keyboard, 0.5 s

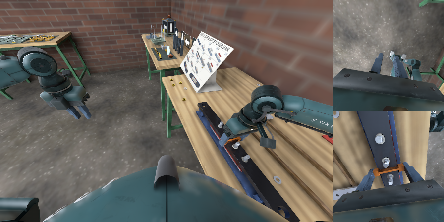R 259 397 224, 0 100 0, -97 0 -26, 79. L -329 325 291, 0 100 1, 100 0 5, 30. Base. Head 0 46. Camera 453, 0 72 70, 100 0 0

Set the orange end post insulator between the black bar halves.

R> f5 x10
